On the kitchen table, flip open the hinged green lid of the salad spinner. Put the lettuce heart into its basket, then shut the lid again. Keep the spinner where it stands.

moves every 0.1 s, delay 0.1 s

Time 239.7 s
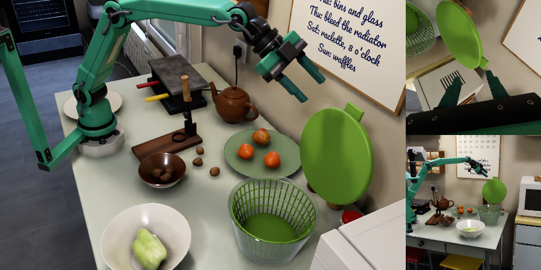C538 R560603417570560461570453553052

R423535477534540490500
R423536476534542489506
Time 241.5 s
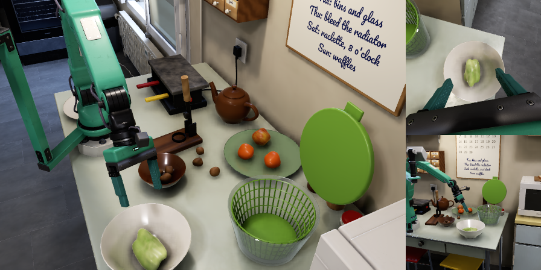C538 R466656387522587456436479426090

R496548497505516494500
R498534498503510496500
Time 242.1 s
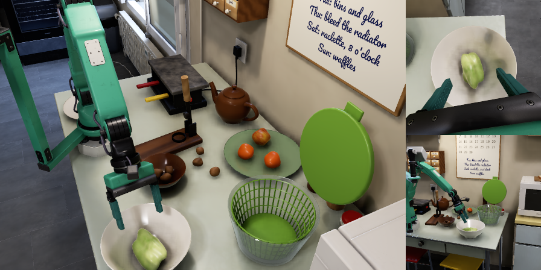C538 R464675386520588458419491442093

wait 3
R502508498
R503517496
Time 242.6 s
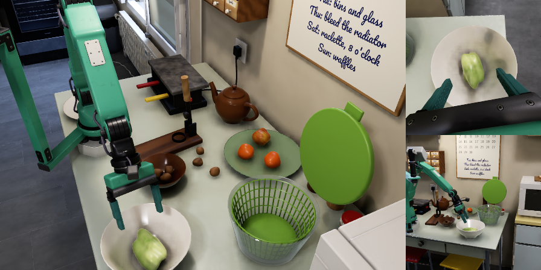C538 R464675386520588458419491442093

R506528493500501499500
R507535491
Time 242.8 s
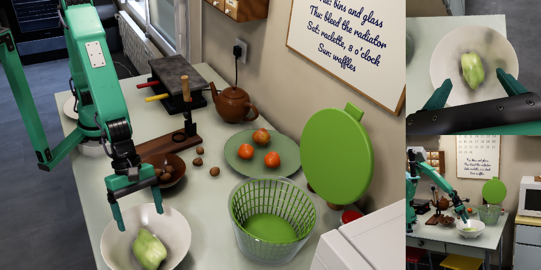C538 R464677385520588458419491442093

R508538491
R507538491
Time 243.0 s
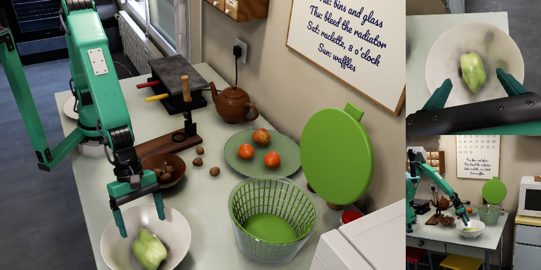C538 R465682384521588458419492443093

R506535491
R505531491500500500497
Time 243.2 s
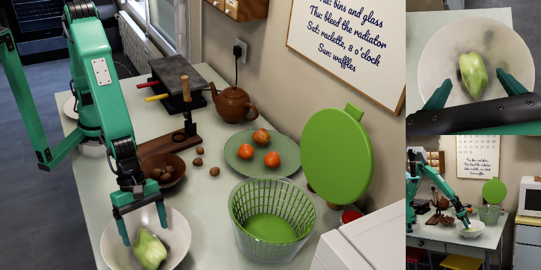C538 R466688383521588458418492443093

R504525491
R504520493
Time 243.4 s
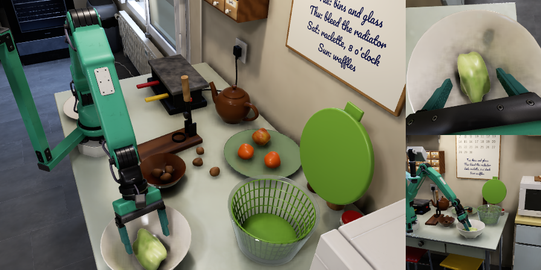C538 R467692382521588458418492443093

R502513495500500500497
hold
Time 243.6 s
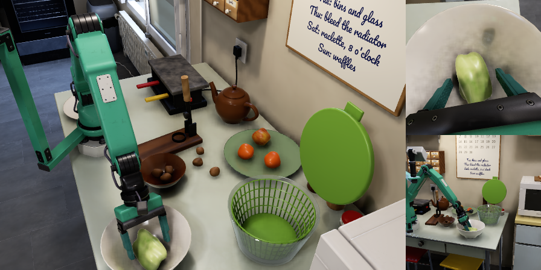C538 R468697380521588458418492443090

R500503499500500500497
hold
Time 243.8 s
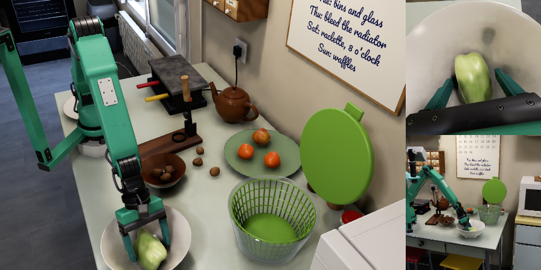C538 R468698379521588458418492443087

R499502499500500500497
hold
